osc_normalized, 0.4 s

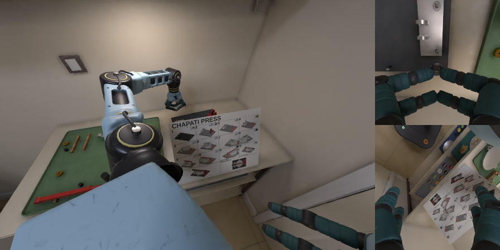R 263 -25 1157, 1 39 -92, -48 81 34, 112, tips 19 -66 131, 19 66 131, -19 66 131, -19 -66 131. L 339 655 932, 0 0 -100, -98 22 0, 6, tips 19 10 109, 19 -12 109, -19 -7 108, -19 6 107. Base. Head 60 46. Camera 92 73 1436, 35 60 -72, 87 -50 0

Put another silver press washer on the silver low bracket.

[-0.002, 0.000, 0.000, 0.000, 0.004, 0.000, -1.00, 0.000, 0.000, 0.000, 0.000, 0.000, 0.000, 0.000, 0.000, 0.000, 0.000, 0.000, 0.000, -0.002, -0.002, -0.108, 0.000, 0.000, 0.000, 1.00, 0.000, 0.000, 0.000, 0.000, 0.000, 0.000, 0.000, 0.000, 0.000, 0.000, 0.000, 0.000, 0.002, 0.000, -0.001, 0.000, 0.000]
